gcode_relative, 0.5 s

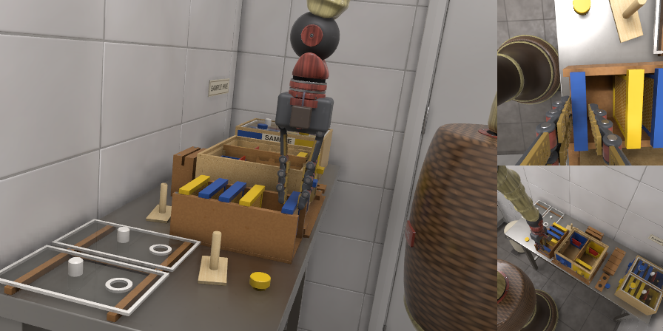R 407 -36 103, 0 0 -100, 99 -11 0, 23. Base. Camera 384 802 349, 13 -96 -24, -98 -15 11

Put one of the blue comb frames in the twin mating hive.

G91 G1 X0.0 Y0.1 Z-0.3
